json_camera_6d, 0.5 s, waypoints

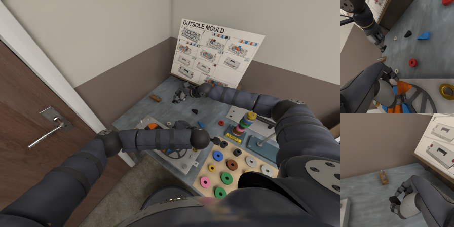R 33 -82 745, -53 60 60, -22 -78 59, 10, tips 16 30 124, 16 65 126, 7 44 64, -10 42 57, -22 41 52. L 44 112 620, -37 55 75, -3 80 -60, 22, tips 15 -21 124, 15 -70 125, 6 -44 65, -10 -42 57, -22 -41 52. Base. Head -14 52. Camera 630, 0 -61 -79
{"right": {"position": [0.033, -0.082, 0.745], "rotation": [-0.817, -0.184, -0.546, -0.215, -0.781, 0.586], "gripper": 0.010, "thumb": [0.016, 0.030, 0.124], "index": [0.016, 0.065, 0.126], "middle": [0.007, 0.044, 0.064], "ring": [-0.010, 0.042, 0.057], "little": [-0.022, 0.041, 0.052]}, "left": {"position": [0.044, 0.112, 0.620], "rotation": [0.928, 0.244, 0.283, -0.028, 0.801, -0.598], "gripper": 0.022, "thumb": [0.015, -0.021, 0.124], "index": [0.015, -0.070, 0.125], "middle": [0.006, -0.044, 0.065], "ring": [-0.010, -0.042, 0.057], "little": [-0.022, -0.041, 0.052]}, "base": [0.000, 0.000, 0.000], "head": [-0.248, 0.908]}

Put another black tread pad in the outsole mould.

{"right": {"position": [0.018, -0.082, 0.744], "rotation": [-0.815, -0.168, -0.555, -0.238, -0.776, 0.584], "gripper": 0.000, "thumb": [0.015, 0.036, 0.123], "index": [0.016, 0.058, 0.124], "middle": [0.007, 0.044, 0.065], "ring": [-0.011, 0.042, 0.057], "little": [-0.021, 0.041, 0.052]}, "left": {"position": [0.033, 0.112, 0.620], "rotation": [0.926, 0.230, 0.298, -0.006, 0.801, -0.599], "gripper": 0.007, "thumb": [0.016, -0.027, 0.123], "index": [0.016, -0.063, 0.124], "middle": [0.006, -0.044, 0.065], "ring": [-0.009, -0.040, 0.059], "little": [-0.021, -0.041, 0.053]}, "base": [0.000, 0.000, -0.002], "head": [-0.247, 0.908]}
